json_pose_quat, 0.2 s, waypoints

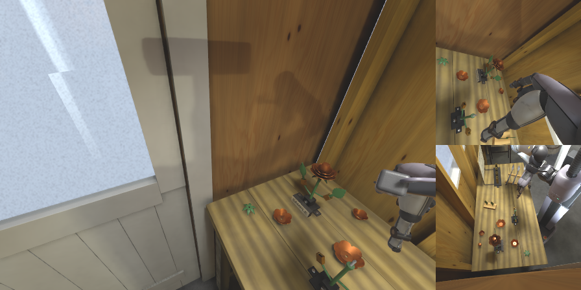R 382 -117 1225, 0 0 -100, 100 0 0, 61, tips 13 -11 103, 13 89 104, 5 37 63, -9 34 55. Base. Head 27 37. Camera 130 35 1466, 71 36 -60, 45 -89 0
{"arm": {"position": [0.382, -0.117, 1.225], "rotation": [0.002, -0.707, -0.707, 0.000], "gripper": 0.061, "thumb": [0.013, -0.011, 0.103], "index": [0.013, 0.089, 0.104], "middle": [0.005, 0.037, 0.063], "ring": [-0.009, 0.034, 0.055]}, "base": [0.000, 0.000, 0.000], "head": [0.469, 0.641]}

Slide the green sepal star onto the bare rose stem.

{"arm": {"position": [0.381, -0.116, 1.226], "rotation": [0.001, -0.707, -0.707, -0.001], "gripper": 0.060, "thumb": [0.013, -0.010, 0.103]}, "base": [0.006, -0.009, 0.025]}
